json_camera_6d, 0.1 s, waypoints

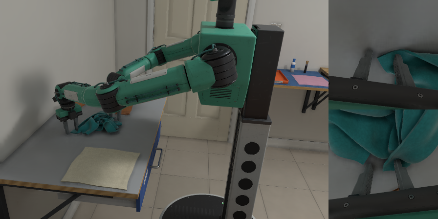R -265 39 1613, -10 90 42, -93 -23 29, 38. L -450 99 1465, 0 89 45, 74 -30 60, 38. Base. Camera 1523, 4 -91 -41
{"right": {"position": [-0.265, 0.039, 1.613], "rotation": [-0.361, 0.361, -0.860, -0.928, -0.234, 0.291], "gripper": 0.038}, "left": {"position": [-0.450, 0.099, 1.465], "rotation": [-0.671, -0.329, 0.664, 0.741, -0.301, 0.600], "gripper": 0.038}, "base": [0.000, 0.000, 0.000]}

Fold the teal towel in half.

{"right": {"position": [-0.265, 0.041, 1.614], "rotation": [-0.361, 0.362, -0.860, -0.928, -0.232, 0.292], "gripper": 0.038}, "left": {"position": [-0.450, 0.102, 1.465], "rotation": [-0.672, -0.327, 0.665, 0.741, -0.299, 0.602], "gripper": 0.038}, "base": [0.000, -0.001, 0.001]}
